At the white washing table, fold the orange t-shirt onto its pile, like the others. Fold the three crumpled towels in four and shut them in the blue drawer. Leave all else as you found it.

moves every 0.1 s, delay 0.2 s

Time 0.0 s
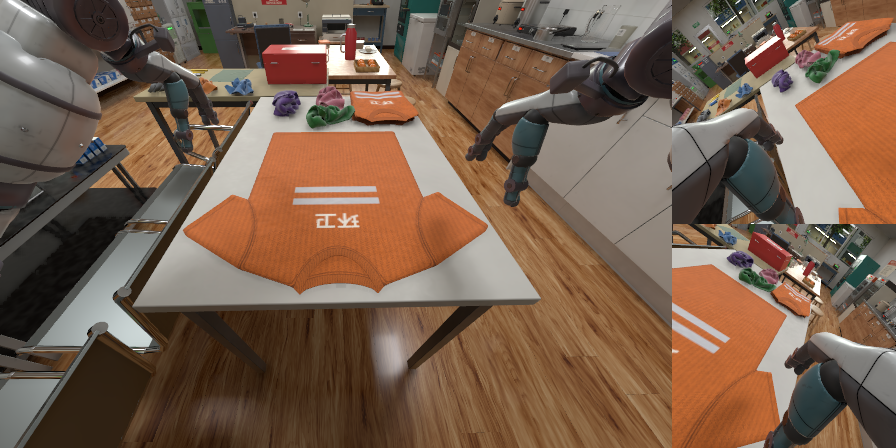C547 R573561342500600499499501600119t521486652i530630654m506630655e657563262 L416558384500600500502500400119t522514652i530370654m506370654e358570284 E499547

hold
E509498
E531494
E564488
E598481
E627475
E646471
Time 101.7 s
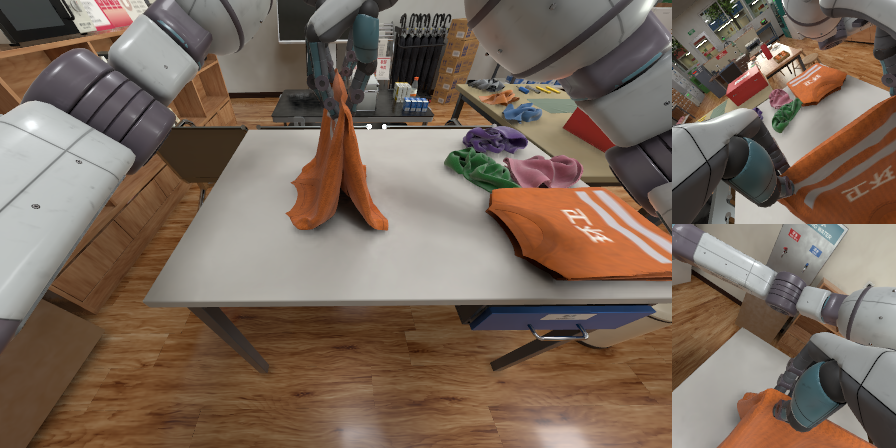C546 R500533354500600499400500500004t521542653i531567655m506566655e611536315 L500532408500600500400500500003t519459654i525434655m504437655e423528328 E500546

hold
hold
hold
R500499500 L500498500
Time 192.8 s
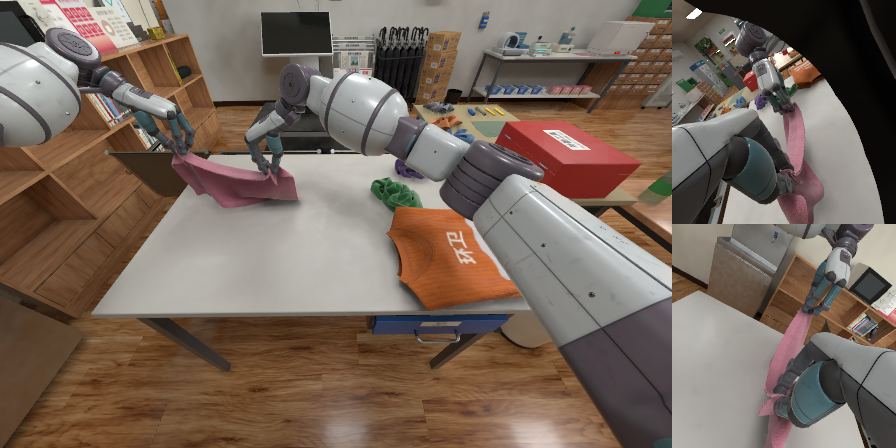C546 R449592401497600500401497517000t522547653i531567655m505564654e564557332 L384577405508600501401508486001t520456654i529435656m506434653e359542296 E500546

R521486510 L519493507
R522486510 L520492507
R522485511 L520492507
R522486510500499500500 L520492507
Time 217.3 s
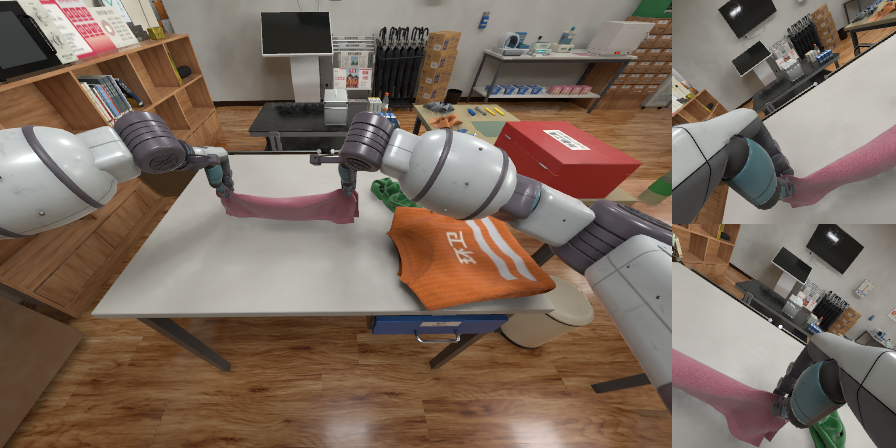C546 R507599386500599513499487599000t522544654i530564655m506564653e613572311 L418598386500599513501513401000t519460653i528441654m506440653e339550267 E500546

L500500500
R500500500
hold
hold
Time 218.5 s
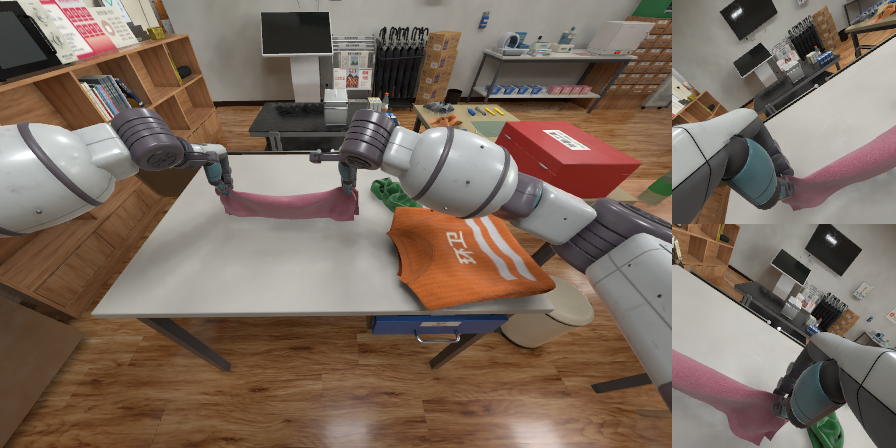C546 R507598386500599514499486599000t522544654i530564655m506564653e613572311 L418597386500599514501514401000t519460653i528441654m506440653e339550267 E500546

hold
R501502500502500500500 L500502500502500500500
R502504500504500500500 L499505500505501500500
R502508500507500500500 L498508500508501500500
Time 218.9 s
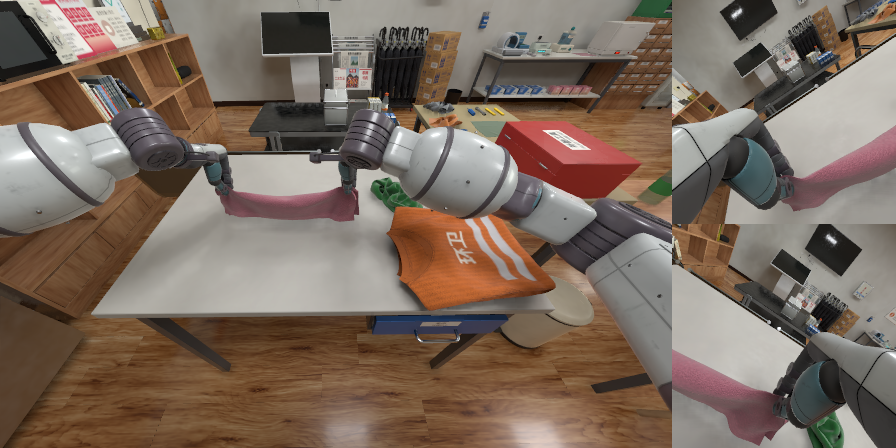C546 R507598386500599514499486599000t522544654i530564655m506564653e613572311 L418597386500599514501514401000t519460653i528441654m506440653e339550267 E500546

R502510500510500500500 L497510499510500500500
R502514499512500500500 L498513498512500500500
R503515498513500500500 L498514497513500500500
R502515496510501500500 L499515496510500500500
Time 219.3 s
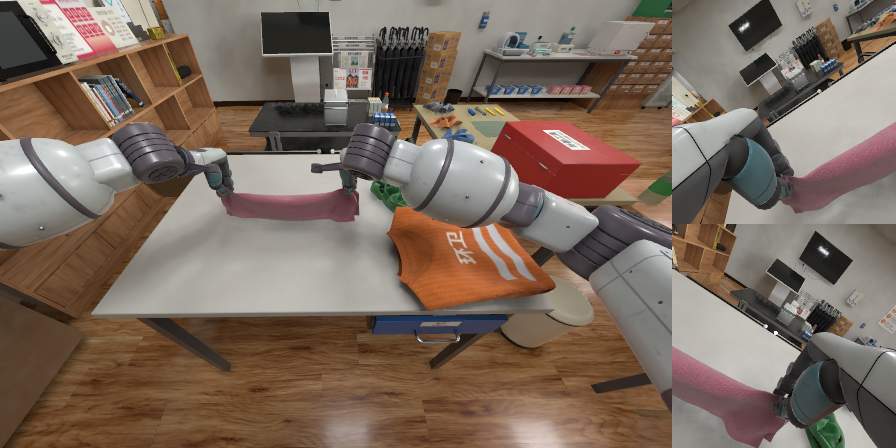C546 R508601387500597522499478597000t522544654i530564655m506564654e615574309 L417600386500597523501523403000t519460653i528441654m506440653e338552263 E500546

R501514494506500500500e505508493 L499514494506500500500
R499514491503500500500e504506494 L500513492503500500500
R500513489503500500500e504507493 L500514488503500500500
R500513485503500500500e504509492 L500513485503500500500
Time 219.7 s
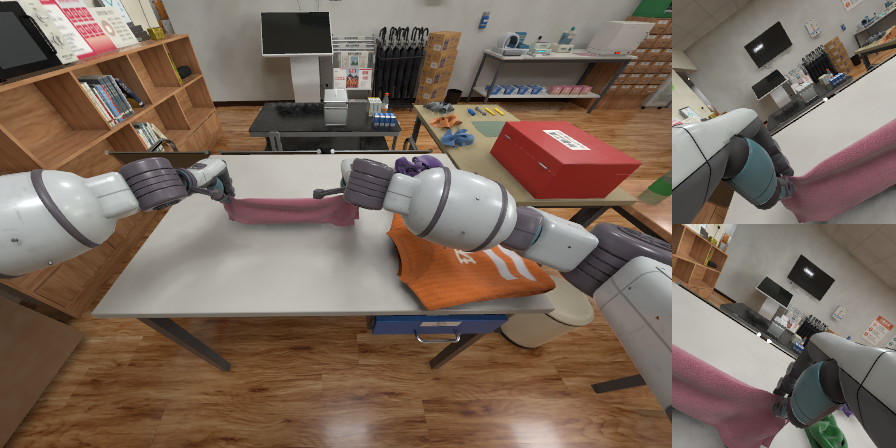C546 R509606386500593536500464593000t522545654i531564655m506564654e618580305 L417605385500593536500536407000t519460653i528441654m506440653e336555258 E500546

R501513483503500500500 L500514482503500500500
R500512482503500500500 L500511482503500500500
R500512482503500500500 L500512482503500500500
R500513482503500500500 L500512483503500500500
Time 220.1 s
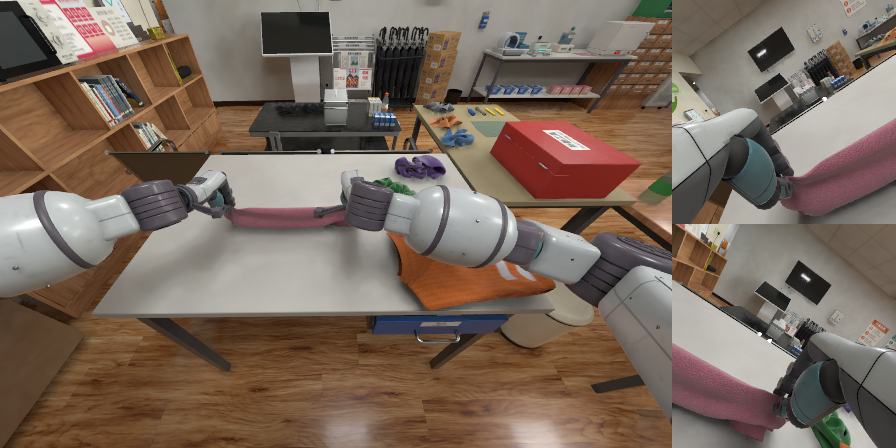C546 R509612380500592539500461592000t522545654i531564656m506564654e620583302 L417610380500592540501540408000t519460653i528441654m506440653e335557253 E500546

R500513483e503508493 L500513483503500500500
R500513484501500499500e503506494 L500513484
R500512486e502506495 L499513485
R500513486e502507494 L499512486
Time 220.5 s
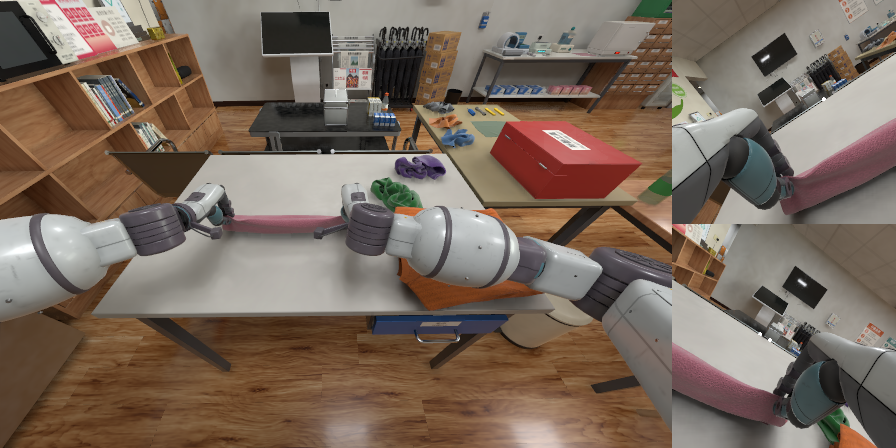C546 R509617373499590543500457590000t522545654i531564656m506564654e622587298 L417615373500590544501544410000t519460653i528441654m506440653e333558248 E500546

R500513486e502507494 L500513486
R500512486e502507494 L500512486
R501512486e502507494 L500512486
R501512485e502507493 L500512485
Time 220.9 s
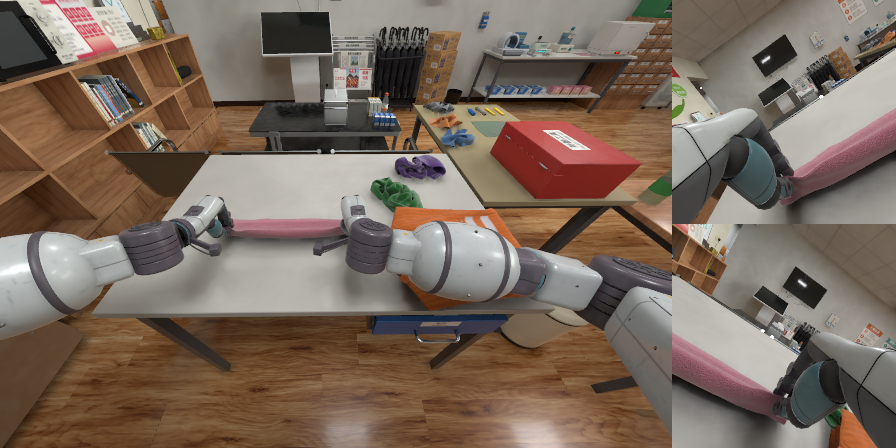C546 R509622367500590543499457590000t523545654i531564656m506564654e622590295 L417620367500590544501544410000t519460653i528441654m506440653e332558244 E500546

R500511485e502507493 L500511485
R499510485e501506495 L500510485
R500509485 L500510485499500500500
R500508485499500500500 L500507486
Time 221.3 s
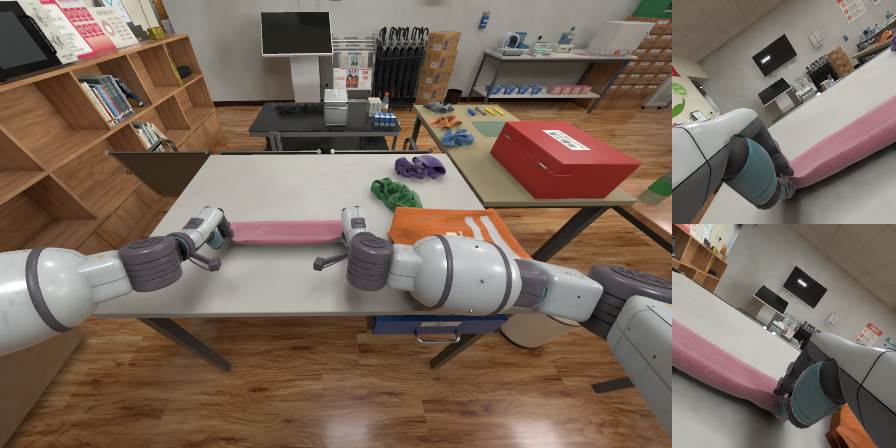C546 R509626361500590543499457590000t523545654i531564656m506564654e623593293 L417625361500590544500544410000t519460653i528441654m506440653e331558241 E500546

R500506487 L500505487499500500500
R500504490499500500500 L500504489499500500500
R500503493 L500503493
L500502497
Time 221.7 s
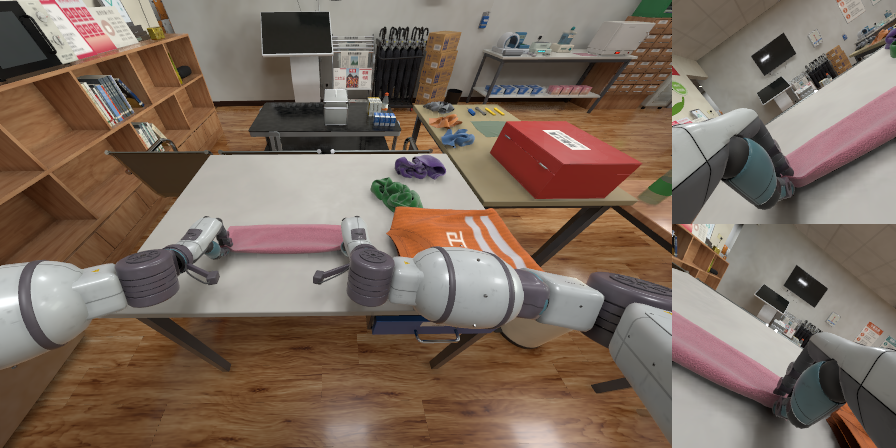C546 R509629355500590543499457590000t523545654i531564656m506564654e624595291 L417628355500590543501543410000t519460653i528441654m506440653e330557239 E500546

L500501499
R500500500
hold
hold
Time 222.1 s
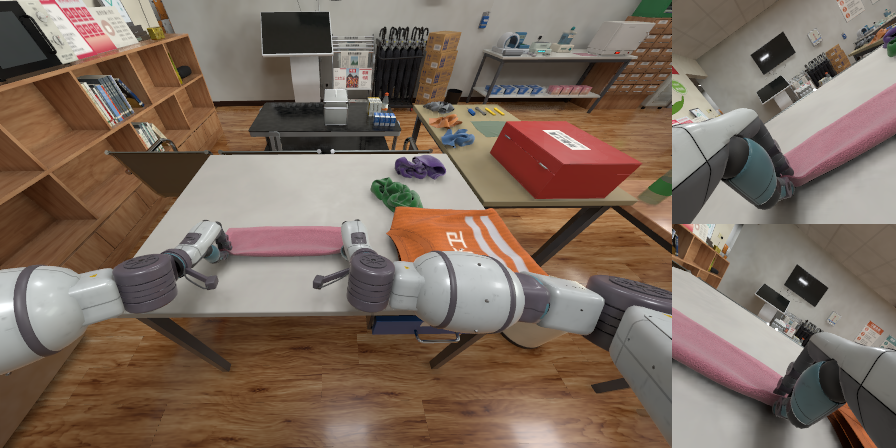C546 R509630353500591542499458591000t523545654i531564656m506564654e624596290 L417629353500590543501543410000t519460653i528441654m506440653e330557238 E500546

Rt502525490i498482492m500497497 Lt505474491i501512495m501503498
R500499500t500506496i499503500m500510500 L499499500t503491497i502494501m500488501
Rt499485500i500519501m500525502 Lt502512500i502475502m500472502
Rt500476500i501527499m500521501 L500499500499500500500t502519500i501465501m500468501
R500499500t500473501i501527498m500516500 L500499500t502522500i501467497
Rt500486500i500515498m500511499 Lt501511500i500483498
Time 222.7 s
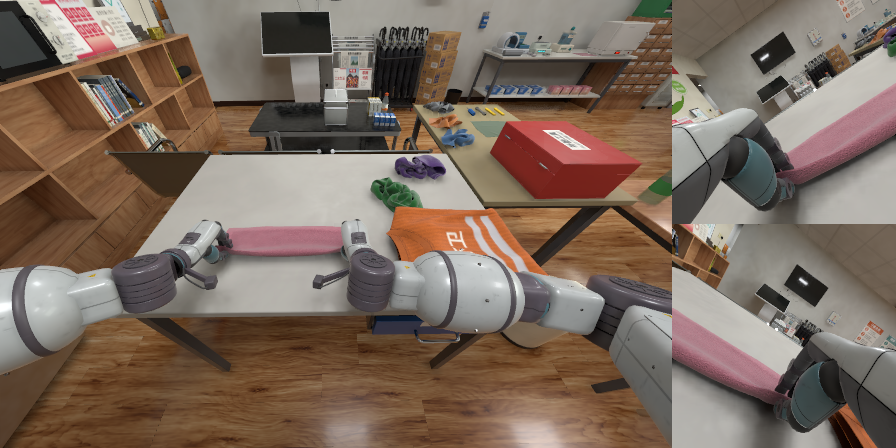C546 R509630353500591542499458591017t521540653i530574656m506580655e624596290 L417629353500590543501543410018t520463653i529429656m506422655e330557237 E500546

R500499500t500496500m500507500 L500499499t500503500
R500499499 L500499499t500499500i500501501
hold
L500499500
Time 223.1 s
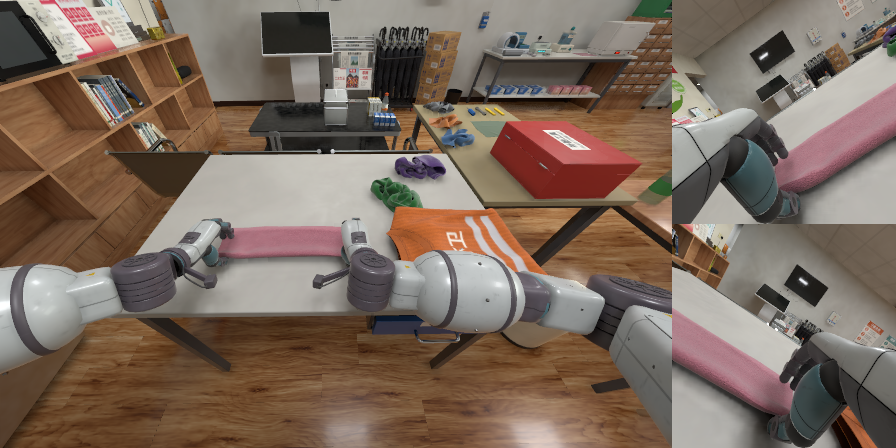C546 R509630353500591542499458591053t521521653i530595654m506594654e624596290 L417628353500591542501542409054t522479653i530405654m506406654e330556237 E500546

R500499500 L500499500
L500499500
L500499500
hold
hold
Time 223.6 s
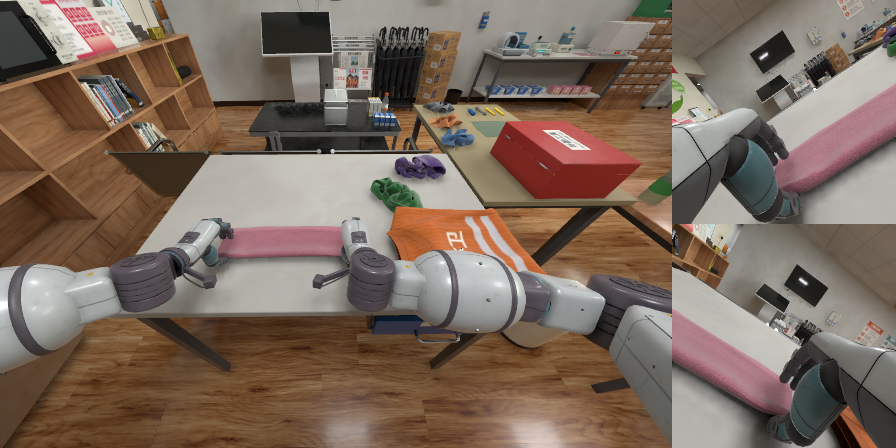C546 R509629353500591542499458591053t521521653i530595654m506594654e624596290 L417628353500591542501542409053t522479653i530406655m506406654e330556237 E500546

hold
R500497498499500501500 L500497498
R500493495e500496502 L500493495499500500500
R500488492498500500500e500494504 L500488492498500500500
R500485490497500500500e499493506 L500485490497500500500
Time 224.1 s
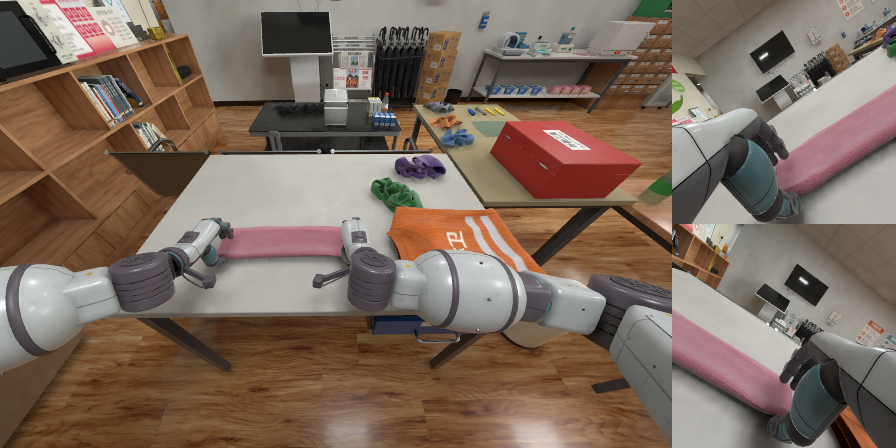C546 R509628353499591542500458591053t521521653i530595654m506594654e624596290 L417627352500591542501542409053t522479653i530406655m506406654e330556237 E500546

R500481492496500500500e499492507 L500481491496500500500
R500478494495500500500e498490508 L500478494495500500500
R501476498494500500500e497487510 L499475498493500500500
R501475501492500500500e497485512 L497476501492500500500
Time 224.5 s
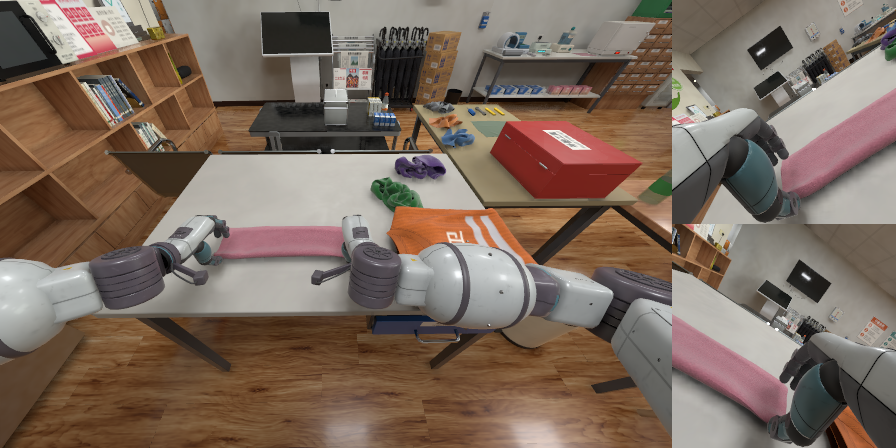C546 R509622349499593538500462593053t521521653i530595654m506594654e624593292 L417620349500593538501538407053t522479653i530406655m506406654e329552234 E500546

R502475503491500500500e497484512 L496475503491501500500
R503474503491500500500e497484511 L495475504491501500500
R503477503491500500500e498485510 L494476504492500500500
R504479503493500500500e498486509 L494480503493500500500
